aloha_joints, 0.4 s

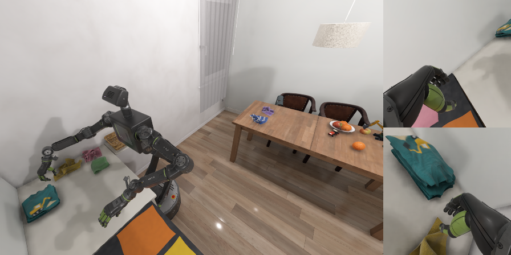R joints 38 49 -25 59 67 -59 -26, 558 -476 815, -7 -1 -100, 97 23 -7, 31, tips 15 24 125, 21 70 126, 4 70 126, -13 71 121, -27 73 109. L joints 71 87 -100 129 -1 -30 85, 444 292 931, 41 -11 -91, -88 22 -42, 51, tips 15 -14 125, 21 -80 125, 4 -80 126, -13 -80 122, -28 -83 110. Torso joints 435. Base. Camera 454 885 1774, -65 -49 -58, -59 81 -4
[1.231, 1.510, -1.738, 2.253, -0.012, -0.520, 1.480, 0.53, 0.015, -0.014, 0.125, 0.021, -0.080, 0.125, 0.004, -0.080, 0.126, -0.013, -0.080, 0.122, -0.028, -0.083, 0.110, 0.657, 0.854, -0.444, 1.029, 1.169, -1.027, -0.447, 0.33, 0.015, 0.024, 0.125, 0.021, 0.070, 0.126, 0.004, 0.070, 0.126, -0.013, 0.071, 0.121, -0.027, 0.073, 0.109, 0.435, 0.000, 0.000, 0.000]

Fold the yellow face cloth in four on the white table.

[1.231, 1.510, -1.738, 2.253, -0.012, -0.520, 1.480, 0.54, 0.015, -0.013, 0.125, 0.021, -0.080, 0.125, 0.004, -0.080, 0.126, -0.013, -0.080, 0.122, -0.027, -0.083, 0.110, 0.665, 0.804, -0.446, 0.920, 1.176, -0.976, -0.528, 0.32, 0.015, 0.023, 0.125, 0.021, 0.069, 0.125, 0.004, 0.070, 0.126, -0.013, 0.071, 0.121, -0.027, 0.072, 0.109, 0.435, 0.000, 0.000, 0.000]
